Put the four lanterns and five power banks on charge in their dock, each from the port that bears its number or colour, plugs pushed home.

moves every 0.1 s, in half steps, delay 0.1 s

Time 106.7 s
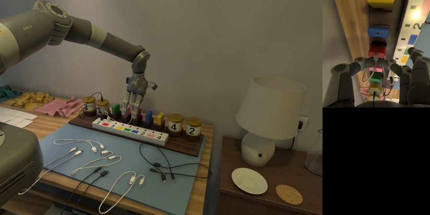C527 R472621495497599515465513407005t500484658i530594676m500512660r470595677e415516415

R497512504495502493500
hold
hold
R498514502t500518488i500501500m500472481r500500499
R498518502t500523484m500466474
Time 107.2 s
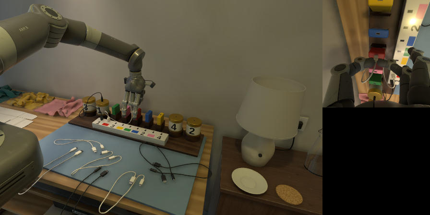C527 R472621495503599512465512407005t500484658i530594676m500512660r470595677e411518416

R498522500m500465473
R498526502i500499500m500465472
R498528502
R498532502t500523484
R498534502
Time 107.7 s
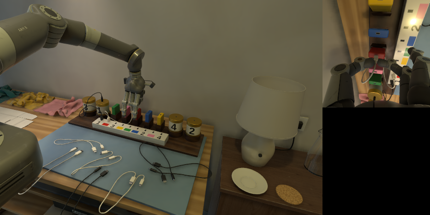C527 R472622495503599513465513407006t500484658i530594676m500513660r470595676e411518416

R495536503
hold
R493534505
R494526501
R498526500
